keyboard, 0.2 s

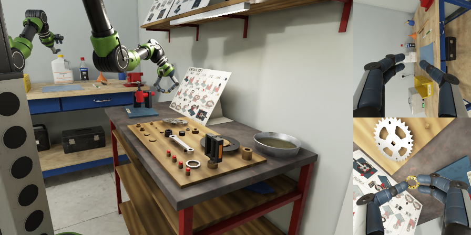R -52 218 1141, 3 100 0, -99 3 15, 16, tips 0 -16 129, 12 17 131, -12 17 131. L -724 -19 1403, -4 30 95, 1 95 -30, 30, tips 0 24 145, 12 -23 146, -12 -23 146. Base. Camera 1223, 0 30 95, 100 -1 0

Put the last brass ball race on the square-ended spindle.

R> a33 r15 w32 q1 x14
